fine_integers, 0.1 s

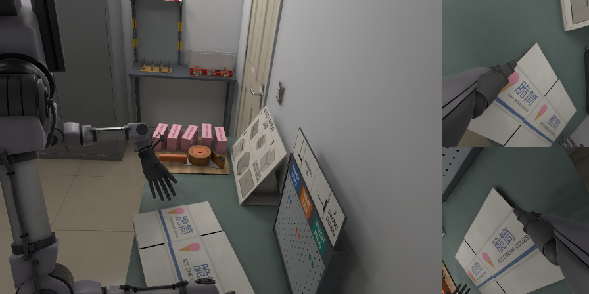R 389 -301 969, 5 99 -13, 34 -14 -93, 30, tips 56 104 74, 30 143 97, 5 153 102, -20 145 98, -44 119 89. L 392 146 969, 5 -99 -12, -34 -13 93, 29, tips 56 -104 74, 30 -143 97, 5 -153 102, -20 -144 97, -44 -120 89. Base. Camera 161 -854 1803, 34 77 -53, 93 -36 8
38903,-30095,96908,-16900,-2587,-3013,2977,5643,10352,7440,3030,14327,9701,500,15330,10212,-2011,14484,9760,-4364,11936,8889,39221,14628,96934,16844,-2619,3000,2915,5585,-10404,7416,3030,-14334,9713,500,-15302,10199,-2007,-14425,9714,-4368,-11952,8870,0,0,0

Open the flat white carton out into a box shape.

38928,-29957,94697,-16974,-2574,-2999,2898,5243,10451,7440,3009,14373,9624,500,15311,10233,-2038,14424,9725,-4427,12175,8564,39236,14269,94824,16912,-2603,3009,2930,5582,-10462,7440,2993,-14335,9717,500,-15293,10141,-2038,-14425,9710,-4427,-12176,8563,1,24,-1
